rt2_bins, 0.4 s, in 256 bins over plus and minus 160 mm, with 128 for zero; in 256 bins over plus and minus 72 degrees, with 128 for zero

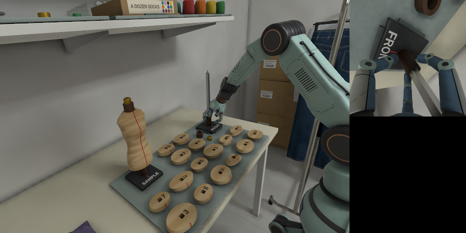R 592 -119 76, 47 7 -88, 87 12 48, 44, tips 0 -30 146, 26 15 146, -26 15 146. Base. Camera -63 650 569, 72 -55 -41, -64 -76 -10

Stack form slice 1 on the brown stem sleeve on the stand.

0 124 127 128 128 128 128 120 128 114 128 140 134 128 117 135 128 128 128 128
